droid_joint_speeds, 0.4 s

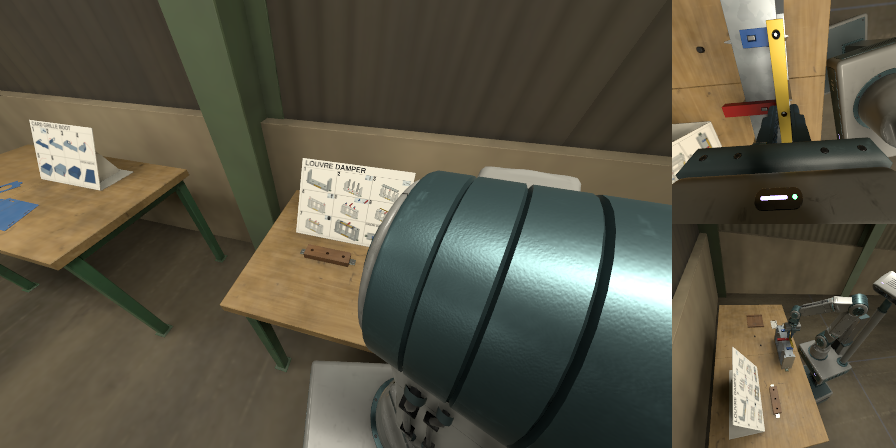R joints 74 -17 39 138 13 56 59, 293 -121 199, 0 0 -100, -98 22 0, 16. Torso joints 464. Base. Camera 6 153 680, 72 3 -69, 4 -100 0

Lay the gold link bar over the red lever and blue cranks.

[0.00, 0.05, 0.03, 0.05, -0.02, -0.10, 0.03, 1.00, 0.000, 0.000, 0.000, 0.000]
